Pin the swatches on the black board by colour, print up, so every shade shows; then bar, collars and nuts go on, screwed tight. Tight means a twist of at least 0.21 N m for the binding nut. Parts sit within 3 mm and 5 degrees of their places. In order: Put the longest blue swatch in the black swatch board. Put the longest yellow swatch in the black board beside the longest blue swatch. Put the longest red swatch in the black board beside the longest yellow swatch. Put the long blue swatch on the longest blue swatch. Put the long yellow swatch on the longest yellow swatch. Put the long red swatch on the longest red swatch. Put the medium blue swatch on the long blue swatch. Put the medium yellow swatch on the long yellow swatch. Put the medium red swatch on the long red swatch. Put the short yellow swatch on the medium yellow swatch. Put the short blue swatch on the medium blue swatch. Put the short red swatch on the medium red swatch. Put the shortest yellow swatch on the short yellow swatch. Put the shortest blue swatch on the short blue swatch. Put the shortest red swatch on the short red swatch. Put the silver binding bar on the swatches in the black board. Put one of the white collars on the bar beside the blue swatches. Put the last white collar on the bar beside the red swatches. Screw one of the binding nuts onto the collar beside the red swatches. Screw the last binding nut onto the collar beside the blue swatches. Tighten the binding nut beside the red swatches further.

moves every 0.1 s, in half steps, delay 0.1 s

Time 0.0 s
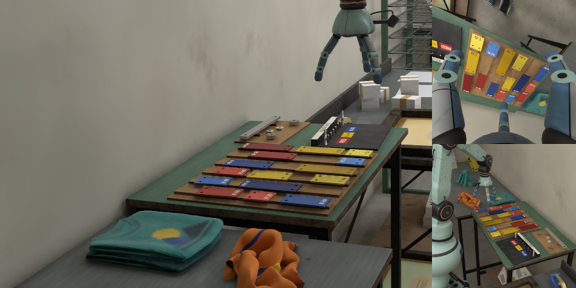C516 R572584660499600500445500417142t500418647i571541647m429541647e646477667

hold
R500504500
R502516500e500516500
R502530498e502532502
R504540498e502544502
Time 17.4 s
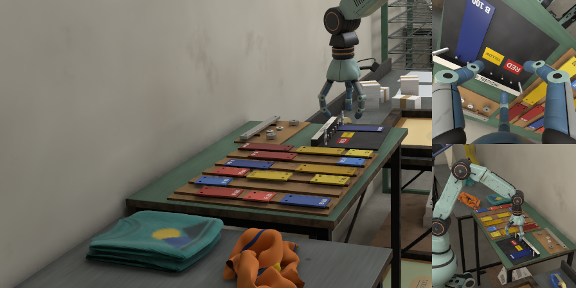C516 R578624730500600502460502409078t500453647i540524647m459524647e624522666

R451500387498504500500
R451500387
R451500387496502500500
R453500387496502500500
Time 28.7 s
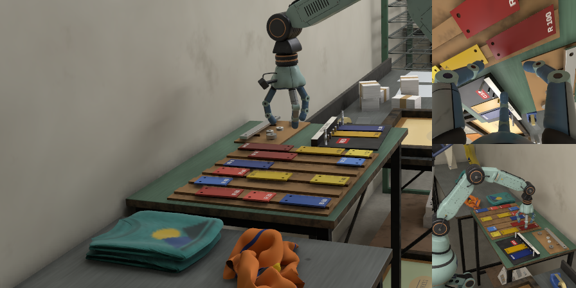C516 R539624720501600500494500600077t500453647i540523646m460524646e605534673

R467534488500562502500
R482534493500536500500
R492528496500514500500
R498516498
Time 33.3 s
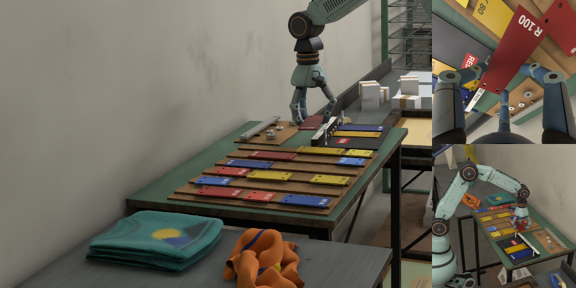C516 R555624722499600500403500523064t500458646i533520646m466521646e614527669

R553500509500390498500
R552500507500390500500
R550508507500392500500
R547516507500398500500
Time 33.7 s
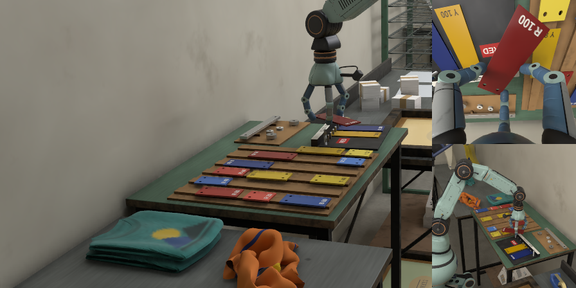C516 R567624723500600500418500443064t500458646i533520646m466521646e620524667

R538528506500420500500m503496499
R528534504500444500500
R514532501500470498500
R504526500500490498500
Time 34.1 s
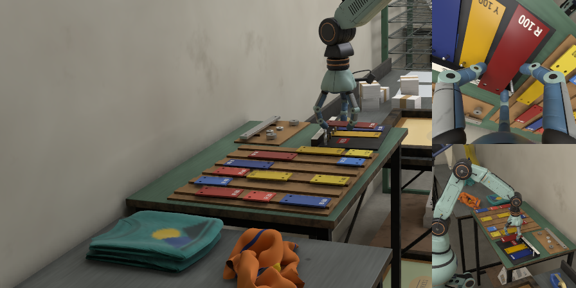C516 R574631725499600500459500409064t500458646i533520646m467521646e622523667

R500516500500498500500
hold
Rm501496500
hold
hold
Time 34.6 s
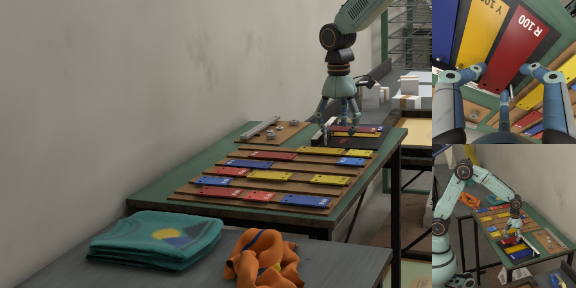C516 R575634725500600500461500408064t500458646i533520646m467521646e621524668

hold
hold
R500502498
R498506498500500498500
R496510496
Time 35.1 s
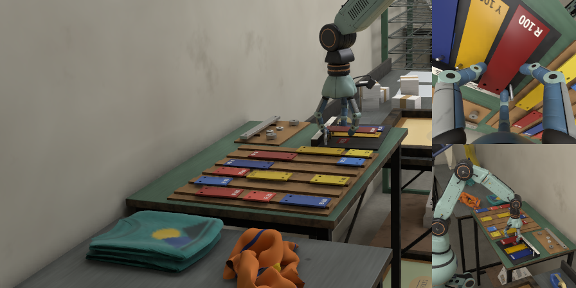C516 R575634725500600500461500408064t500458646i533520646m466520646e621524668

R496510496
R500510498
R500508500i497497499m503497499
R500508500
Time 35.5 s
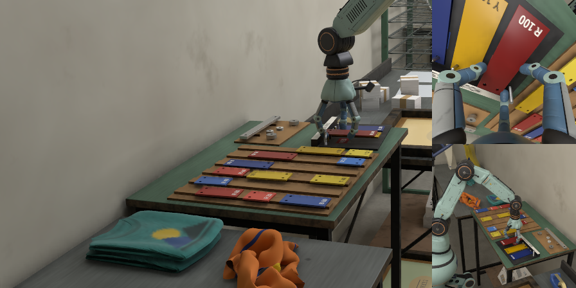C516 R574636724501600500461500408064t500458646i533520646m466520646e619524669

R500508500
R500508500
R500510500
hold
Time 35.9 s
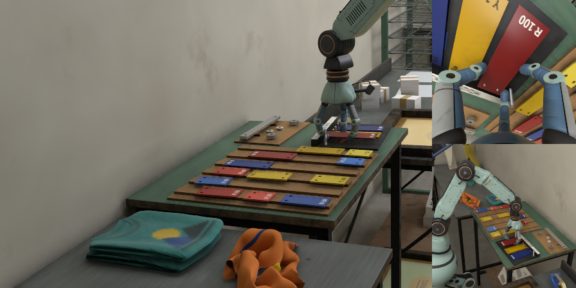C516 R574638724501600500461500408063t500458646i532521646m467520646e619525670

R500502500
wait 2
Rt500503500i499498500m502498500
Rt500501500i500499500m500499500
Rt500498500i502501500m498501500
Rt500496500i503502500m496502500
Rt500495500i507504500m494503500
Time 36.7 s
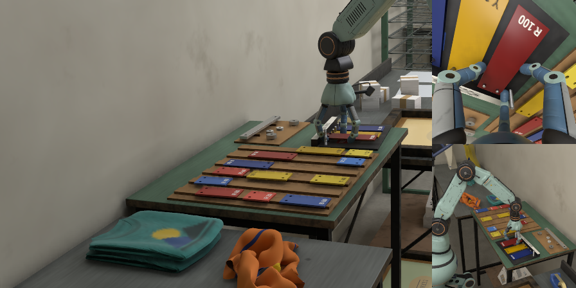C516 R574639724501600500461500408066t500456647i533521646m466521646e619525670

Ri506503500m493503500
R498502500t500499500i505501500m492503500
Rm492502501
R498500500m491502501
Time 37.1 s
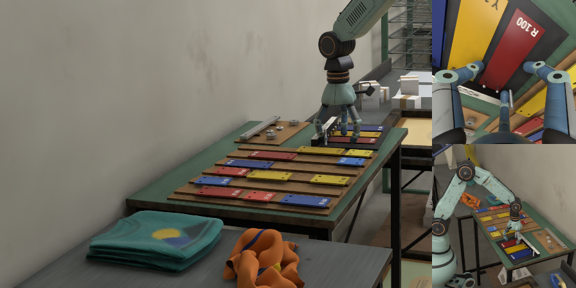C516 R574639724500600500461500408075t500452647i540524646m464522646e619525670

R498498498m490503501
R498496498
R498492500m491503500
R498480500m491502500
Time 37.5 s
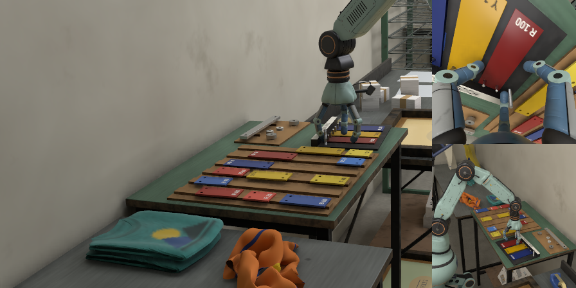C516 R574638724500600500461500408077t500453647i540523646m461524647e619525670

R498462500
R494450498500506500500
R485448491500522498500m503499500
R471458482500544498500m506499500
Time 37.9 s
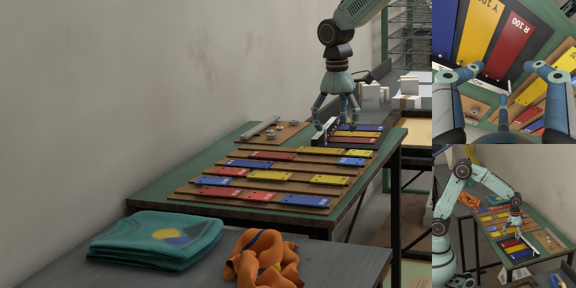C516 R573629723500600500457500410082t500453647i540523646m453525647e621523667

R452474471500572500500
R438490460500594500500
R429498454500604500500
R427500454500608500500m501499500
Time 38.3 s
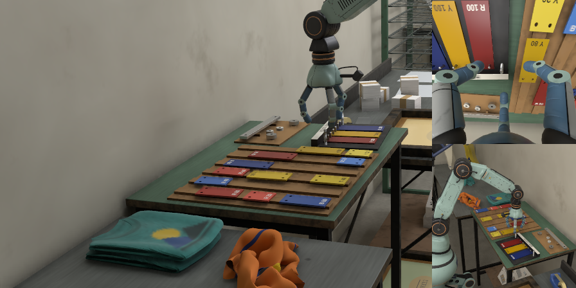C516 R562624716501600500414501448078t500453647i540523646m459524647e620523665

R427500454500612500500
R427500452500612500500
R427500452500608500500
R427502454500608502500
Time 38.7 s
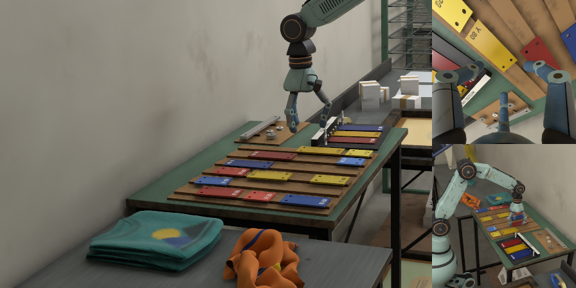C516 R546624705501600500404501529078t500453647i540523646m459523647e613526664

R427502454502612502500
R427500454502610500500
R427500454500608500500
R429504454500608502500
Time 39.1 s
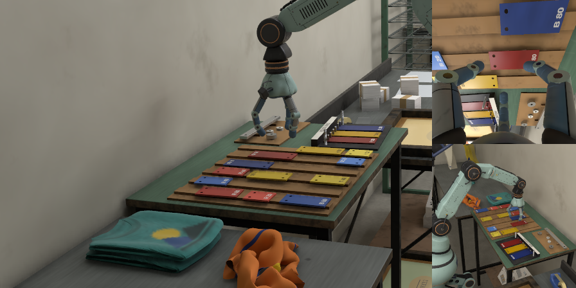C516 R529624695501600500458501591078t500453647i540523646m459523647e605530664

R431510456502606502500
R437518458502596500500
R452530469500572500500
R469536482500548502500
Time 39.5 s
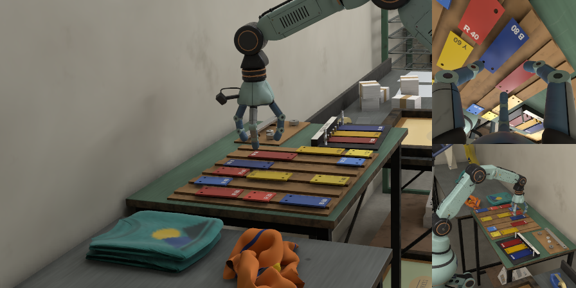C516 R515627686501600500530500595078t500453647i540523646m459523647e595537662

R485530491500524502500
R498520496
R500510500
R500504502
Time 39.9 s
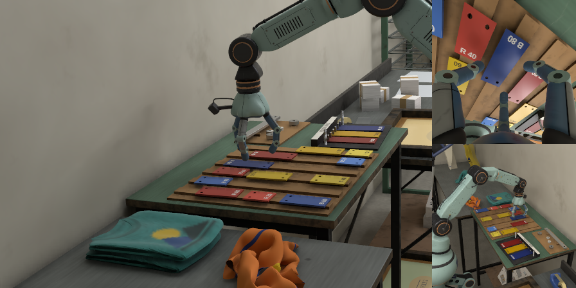C516 R512633684500600500545500589078t500453647i540523646m459523647e591541662

hold
hold
hold
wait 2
R502508500
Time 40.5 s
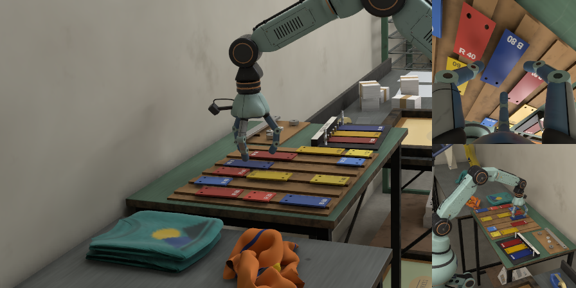C516 R512633684500600500545500589078t500453647i540523646m459523647e590541662

R502516502500500502500
R500524502
R500526500
R500522500
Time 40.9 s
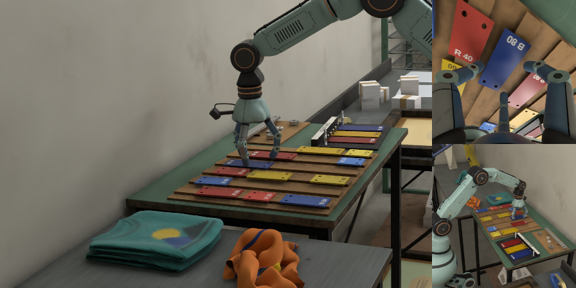C516 R512636684499600500545500589078t500453647i540523646m459523647e590542662

R500516500
hold
hold
hold
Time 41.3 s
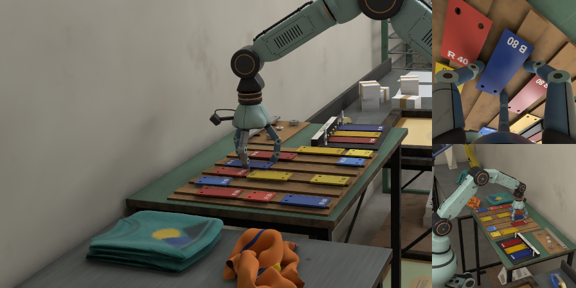C516 R512640684499600500545500589078t500453647i540523646m459523647e589543663

R500502500t500505500i496497500m504498500
hold
Rt500505500i496498500m504498500
Rt500504500i497498500m504498500
Rt500503499i496498499m504497499
Rt500504499i495497499m506496499
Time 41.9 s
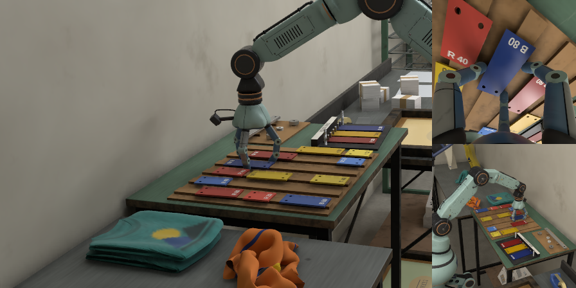C516 R512640684500600500545500589070t500458647i537521646m462522647e589543663

Rt500506499i494496499m506496499
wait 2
Ri498496499m502497499
hold
R500496500
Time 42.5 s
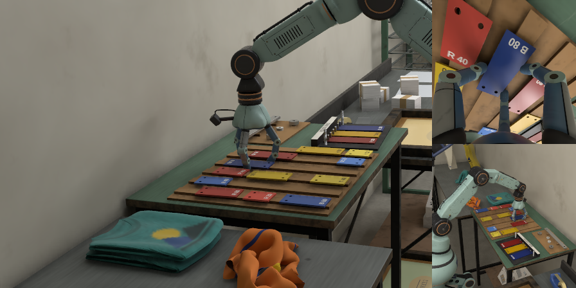C516 R512640684499600500545500589064t500458647i533521646m466521646e589543663

R500490500
R500476500
R500458500i498495500m501496500
R506444506500492500500
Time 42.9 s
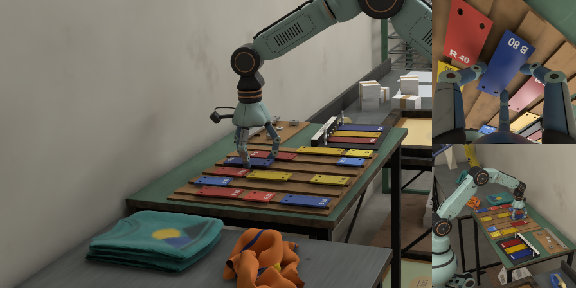C516 R512637684499600500545500589064t500458647i533520646m466521646e590542662

R517442515500480500500
R536452534500456500500
R559470555500426500500
R576486570498406500500
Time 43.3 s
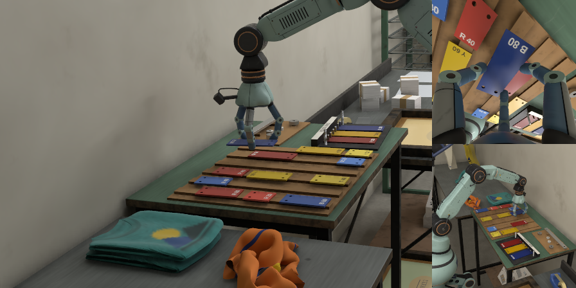C516 R517626688499600500528500596065t500458647i534520646m465520646e596537663

R585494577498396498500
R589498581500390498500
R591500581500388500500
R591500581500388500500
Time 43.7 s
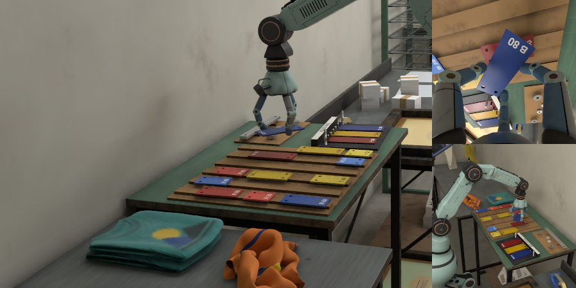C516 R535624704499600499454500589065t500458647i534520646m465520646e606530666

R589500581502388498500
R589500581502388498500
R589500581500388500500
R591500583500388500500
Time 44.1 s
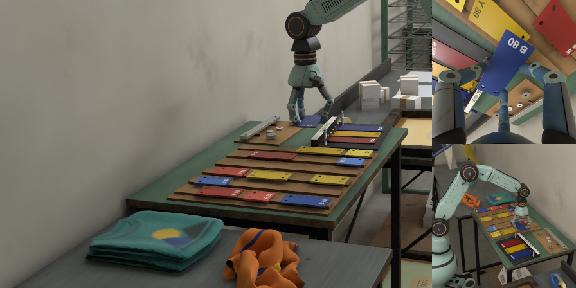C516 R554624722500600500403500524065t500458647i533520646m465520646e614527670

R589502581502390500500
R587508579502390500500
R587514579502390500500
R574526568502408500500
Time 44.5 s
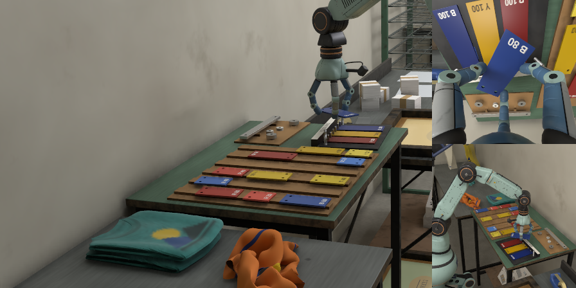C516 R574625740499600500418499443064t500458647i533520646m465520646e619526675

R555538551500430498500
R534540532500456498500
R515532513502480500500
R504520502
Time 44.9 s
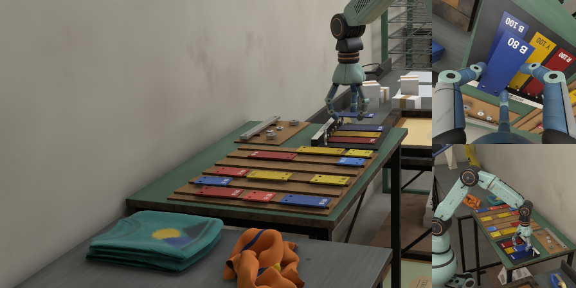C516 R587632752499600499459499409064t500458647i533520646m465520646e620530682

R500508500
hold
hold
hold
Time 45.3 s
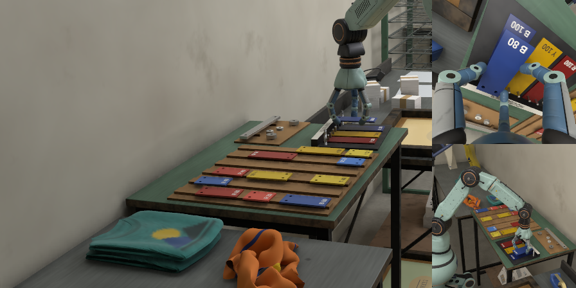C516 R587634752499600500461500408064t500458647i533520646m465520646e620530683

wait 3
R500502500
R500506500
R502510500
R502510500
R500508500
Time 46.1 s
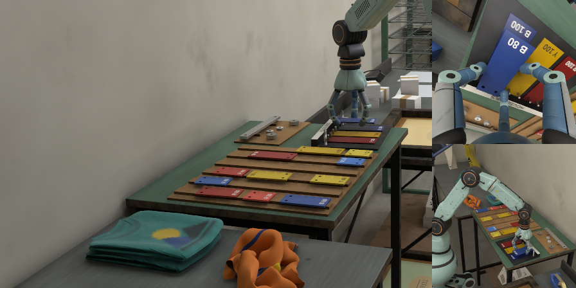C516 R588635752499600500461500408064t500458647i533520646m465520646e620530683

R500508498
R500508498
R500508500
R500510500
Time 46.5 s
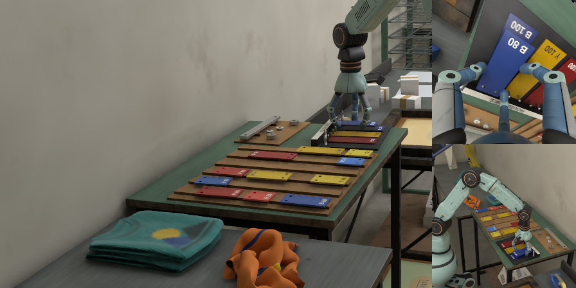C516 R588637752499600500461500408064t500458647i533520646m465520646e620531684

R500508500
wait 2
Ri499496500m500497500
Rt500502500i500498500m500499500
Rt500499500i501500500m499500500
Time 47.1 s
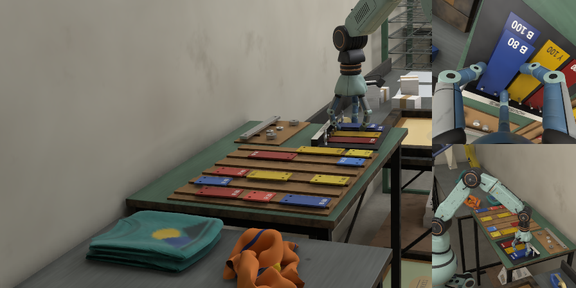C516 R588639752499600500461500408065t500458647i533520647m465520646e619531685

Rt500497500i502501500m498501500
Rt500496500i504502500m496502500
Rt500496500i507504500m494503500
Rt500498500i507504500m494504500
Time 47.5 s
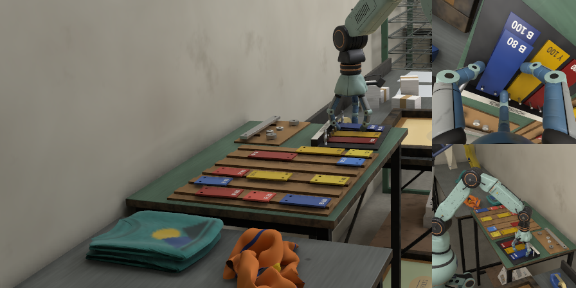C516 R588639752499600500461500408070t500454647i536521647m463521646e619531684

Rm494504500
Rt500501500
Rm496504501
R500498498
R500494498m497504501
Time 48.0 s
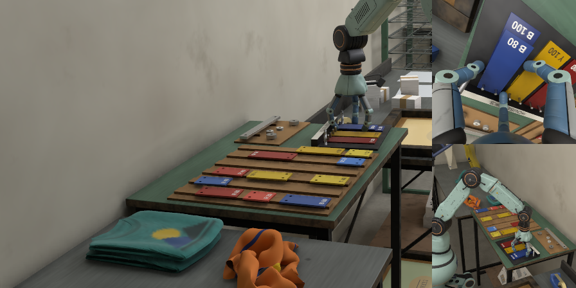C516 R588639752499600501461500408077t500453647i541523646m459522646e619531684

R500488498500500498500m497505500
R500474500i499500500m501501500
R498456500m502498500
R493448488i499499500
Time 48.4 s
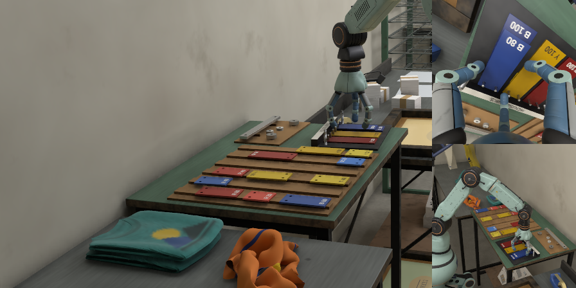C516 R588635752500600501461501408081t500453647i542524647m457526647e620530683

R482448473500502500500m502498500
R467460448
R449478423500502500500
R439492407498504500500
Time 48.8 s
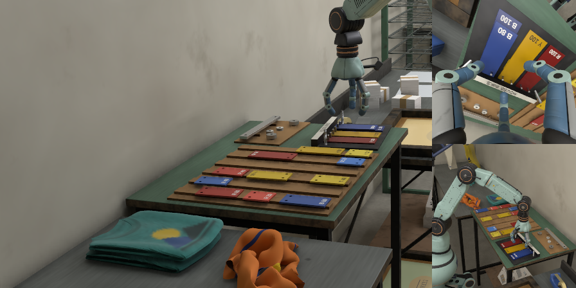C516 R584625745500600501460501408078t500453647i541524647m459524647e622526676

R434498400498504500500
R432500396498504500500
R432500394498504500500
R434506398
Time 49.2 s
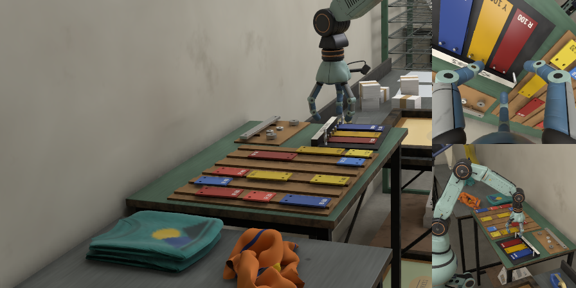C516 R570624724500600501458501409078t500453647i541523647m459524647e621523666

R436514404498504500500
R447524421
R463534444
R480534469
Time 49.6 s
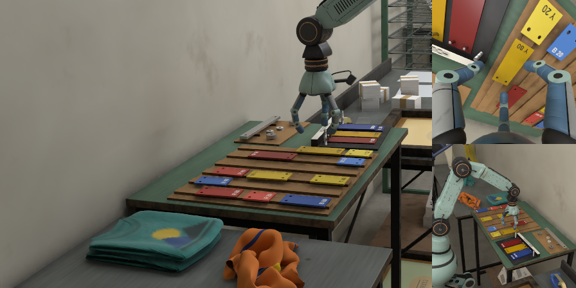C516 R557626705501600501455501410078t500453647i541523647m459524647e619522661

R493528486
R498516498
R500506500
R500502500
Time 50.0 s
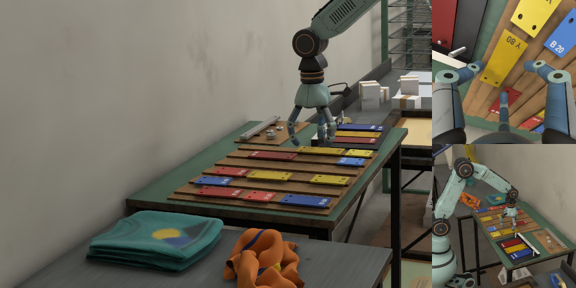C516 R553633699500600500455500410078t500453647i541523647m459523647e616524662

hold
hold
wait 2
R500508502
R500516504502500502500
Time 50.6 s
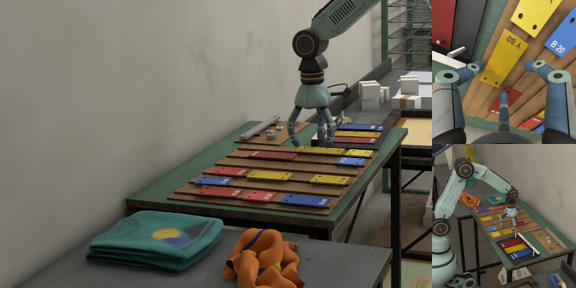C516 R553633699500600500455500410078t500453647i541523647m459523647e616524662

R500524504
R502526500
R500522500
R500518500
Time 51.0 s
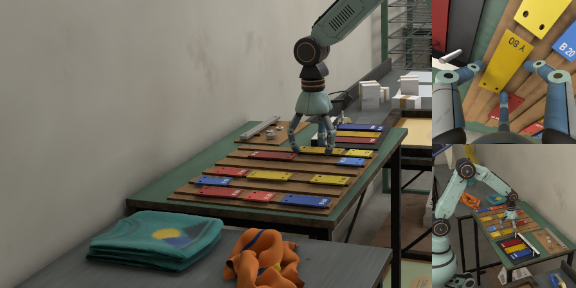C516 R553638699500600501455500410078t500453647i541523647m459523647e614525663

hold
R500502500
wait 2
Rt500505500i496498500m504497500
hold
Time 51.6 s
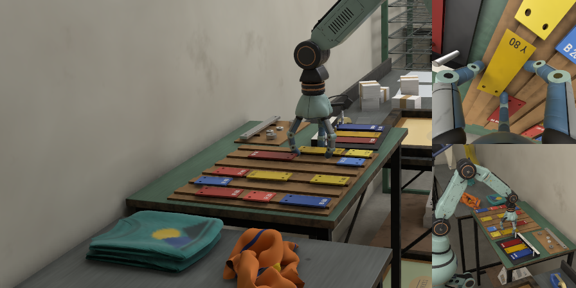C516 R553640699499600501455500410078t500453647i541523647m459523647e613525663

Rt500505500i496498500m504498500
Rt500502500i499499500m502499500
Rt500505499i495497499m506497499
Ri494497499
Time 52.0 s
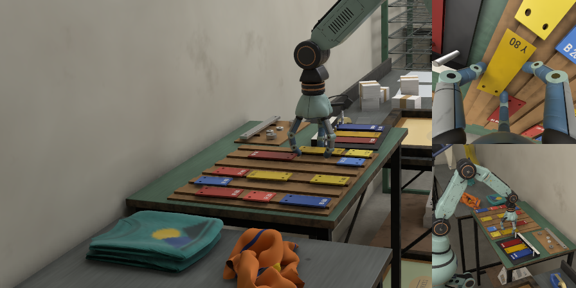C516 R553640700499600501455500410070t500458647i537522647m462522647e613525663

Rt500506499i494496499m506496499
Rt500506499
hold
Ri497495499
hold
R500496500
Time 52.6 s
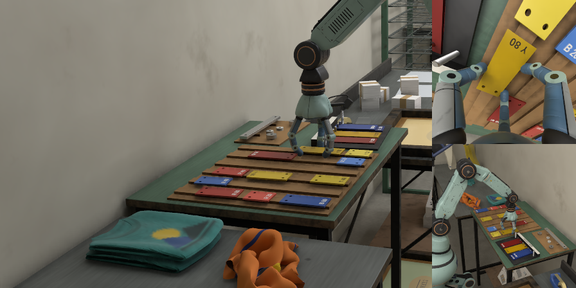C516 R553640699499600501455500410065t500459647i534521646m466521646e613525664

R500492500
R500478500m502496500
R500458500i496497499m504497499
R504446506
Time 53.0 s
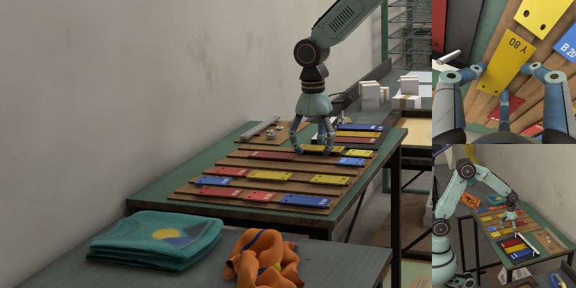C516 R553638699499600501455500410065t500459647i534521646m466521646e614525663

R511444517500498500500
R526452539
R546470563500498500500i498496500m502496500
R561484585500496500500
